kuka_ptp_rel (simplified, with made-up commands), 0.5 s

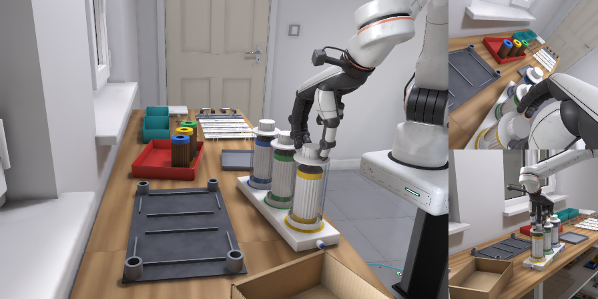R joints -29 14 99 -65 107 93, 533 115 226, 0 0 -100, -2 -100 0, 56, tips 21 27 176, 33 105 178, 9 105 178, -14 57 89, -31 57 81. Torso joints 468. Base. Camera 1004 760 484, -35 -87 -33, -93 37 3

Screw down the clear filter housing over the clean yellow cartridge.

PTP_REL {A1 3.68, A2 -18.58, A3 21.37, A4 8.75, A5 -45.11, A6 -27.17}
GRIP(55.9)
SET_ring({ring_x 0.1, ring_y -0.2, ring_z 2.6})
SET_little({little_x 0.3, little_y -0.5, little_z 2.8})
